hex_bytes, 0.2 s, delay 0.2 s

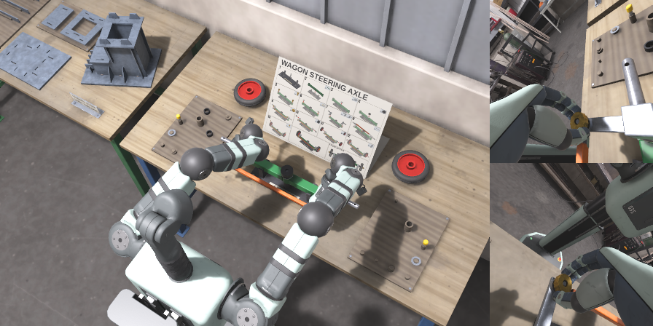R 61 1629 766, 1 100 5, -75 4 -65, 21, tips 12 21 105, 20 55 106, 5 54 106, -8 34 55. L -238 1628 965, 2 100 4, 99 -2 10, 21, tips 13 -22 104, 20 -55 105, 5 -55 105, -8 -34 54. Base. Camera 1743, -10 86 51, 99 11 0

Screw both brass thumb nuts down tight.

7FF7F78007F9808B8FEFB8008008008008008008027F48048008008008067F680C80B7F5B1DEF78008008008008008008008008008007FF7F0800800800
